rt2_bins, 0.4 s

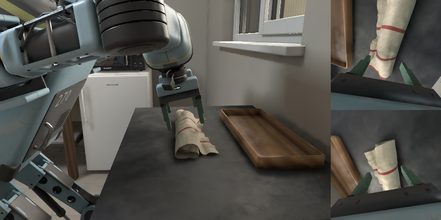R 468 -88 79, 21 1 -98, -98 0 -21, 82. L 468 92 78, 21 0 -98, -98 0 -21, 82. Base. Camera 423 -772 309, -1 96 -27, 100 1 -2

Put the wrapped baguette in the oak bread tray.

0 127 128 116 126 128 128 78 128 128 116 128 128 128 73 128 128 128
